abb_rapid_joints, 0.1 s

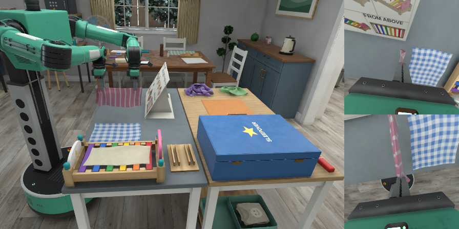R joints 86 20 -100 119 -99 82 -99, 418 -7 207, 0 -1 -100, 32 -95 1, 3. L joints 76 22 -84 90 -103 92 85, 605 51 207, -1 1 -100, 31 -95 -1, 2. Torso joints 723. Base. Camera 1074 -1106 688, -18 87 -47, 97 22 4
T_ROB_R: MoveAbsJ [86.3,20.3,-100.4,118.5,-99.2,81.9,-99.3], vmax, fine, tool0;
T_ROB_R: g_MoveTo 2.8;
T_ROB_L: MoveAbsJ [76.2,21.9,-83.6,89.7,-102.9,91.6,85.0], vmax, fine, tool0;
T_ROB_L: g_MoveTo 2.2;
Set_torso [723.2];
Set_base [0.0,0.0,0.0];

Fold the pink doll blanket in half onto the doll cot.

T_ROB_R: MoveAbsJ [86.2,20.3,-100.4,118.5,-99.1,81.8,-99.4], vmax, fine, tool0;
T_ROB_R: g_MoveTo 5.7;
T_ROB_L: MoveAbsJ [76.2,21.9,-83.6,89.6,-102.9,91.6,84.9], vmax, fine, tool0;
T_ROB_L: g_MoveTo 0.0;
Set_base [22.2,-50.2,0.1];
